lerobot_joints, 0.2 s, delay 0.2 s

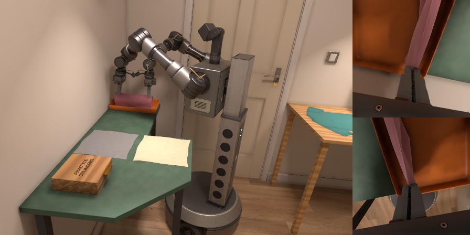R joints 118 -12 -104 90 -69 27 171, 443 82 112, 0 0 -100, 38 -93 0, 2. L joints 125 3 -144 81 -44 36 -170, 631 157 111, 10 4 -99, -38 93 0, 2. Torso joints 599. Base. Camera -378 1415 642, 38 -83 -40, -89 -44 7
{"right_j1.pos": 117.8, "right_j2.pos": -11.7, "right_j3.pos": -104.4, "right_j4.pos": 90.1, "right_j5.pos": -69.2, "right_j6.pos": 27.1, "right_j7.pos": 171.3, "right_grip.pos": 2, "left_j1.pos": 125.2, "left_j2.pos": 3.3, "left_j3.pos": -144.1, "left_j4.pos": 81.0, "left_j5.pos": -44.2, "left_j6.pos": 36.0, "left_j7.pos": -170.2, "left_grip.pos": 2, "t1.pos": 599.0, "forward.pos": 0.0, "left.pos": 0.0, "turn_left.pos": 0.0}

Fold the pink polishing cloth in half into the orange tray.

{"right_j1.pos": 115.0, "right_j2.pos": -7.9, "right_j3.pos": -107.2, "right_j4.pos": 93.8, "right_j5.pos": -67.3, "right_j6.pos": 23.3, "right_j7.pos": 170.6, "right_grip.pos": 2, "left_j1.pos": 120.8, "left_j2.pos": -0.6, "left_j3.pos": -143.9, "left_j4.pos": 76.0, "left_j5.pos": -43.6, "left_j6.pos": 35.6, "left_j7.pos": -168.9, "left_grip.pos": 1, "t1.pos": 598.9, "forward.pos": 0.0, "left.pos": 0.0, "turn_left.pos": 0.0}
